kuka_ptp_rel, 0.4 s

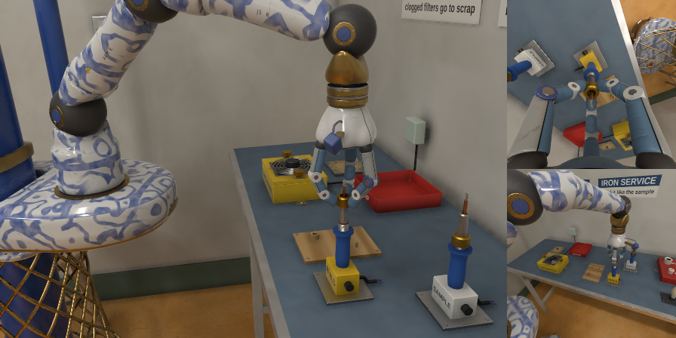R joints 27 44 13 66 -10 72 -150, 600 -193 171, -1 0 -100, -72 69 0, 19, tips 0 -18 146, 16 9 146, -15 8 146. Torso joints 511. Base. Camera 567 -866 474, -15 92 -35, 99 15 -5

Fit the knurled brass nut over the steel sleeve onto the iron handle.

PTP_REL {A1 0.03, A2 0.69, A3 -0.06, A4 1.10, A5 -0.18, A6 -1.76, A7 0.16}
GRIP(4.5)
